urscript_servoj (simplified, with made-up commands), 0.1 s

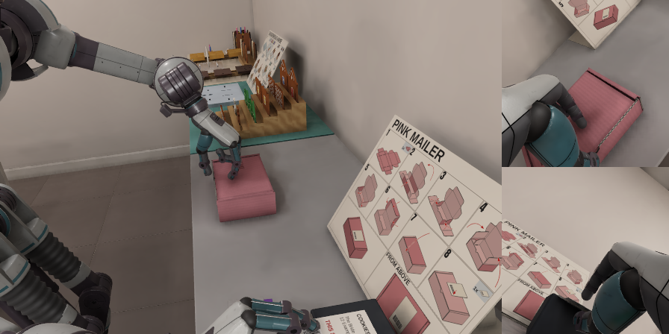R joints 8 18 36 96 129 -32 -102, 612 -604 80, 94 0 -34, 34 0 94, 9, tips 22 37 153, 23 80 155, 9 54 93. L joints 76 32 -75 124 40 -90 64, 536 -45 88, -14 5 -99, -93 34 15, 26, tips 21 -26 153, 22 -90 154, 8 -54 93. Torso joints 515. Base. Camera 518 -1003 571, 10 89 -45, 99 -15 -9
right: servoj([0.1434, 0.3150, 0.6292, 1.6790, 2.2534, -0.5580, -1.7719])
right: rq_move(235)
right: set_thumb([0.022, 0.037, 0.153])
right: set_index([0.023, 0.080, 0.155])
right: set_middle([0.009, 0.054, 0.093])
left: servoj([1.3274, 0.5553, -1.3167, 2.1712, 0.6979, -1.5714, 1.1156])
left: rq_move(200)
left: set_thumb([0.021, -0.026, 0.153])
left: set_index([0.022, -0.090, 0.154])
left: set_middle([0.008, -0.054, 0.093])
set_torso([0.515])
set_base([0.000, 0.000, 0.0000])

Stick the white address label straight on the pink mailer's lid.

right: servoj([0.1454, 0.3162, 0.6285, 1.6770, 2.2535, -0.5577, -1.7715])
right: rq_move(247)
right: set_thumb([0.022, 0.041, 0.153])
right: set_index([0.024, 0.076, 0.155])
left: servoj([1.3250, 0.5516, -1.3201, 2.1599, 0.7062, -1.5682, 1.1089])
left: rq_move(193)
left: set_index([0.021, -0.097, 0.155])
set_base([0.000, 0.000, -0.0001])
